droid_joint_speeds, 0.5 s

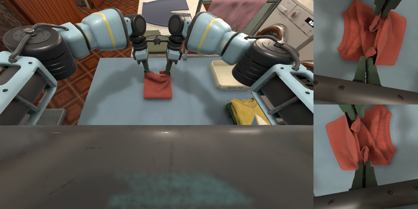R joints 106 9 -88 51 100 -89 -48, 585 -58 891, -24 17 -96, 97 1 -24, 3. L joints 112 8 -102 50 113 -82 -50, 590 51 889, -22 -18 -96, -98 0 22, 4. Torso joints 428. Base. Head 0 63. Camera 166 0 1317, 45 0 -89, 0 -100 0

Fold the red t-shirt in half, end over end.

[-0.09, -0.32, 0.01, -0.74, -0.03, -0.02, -0.43, 0.95, -0.19, -0.37, 0.03, -0.84, -0.03, -0.13, -0.41, 0.94, 0.000, 0.000, 0.000, 0.000, 0.00, 0.00]
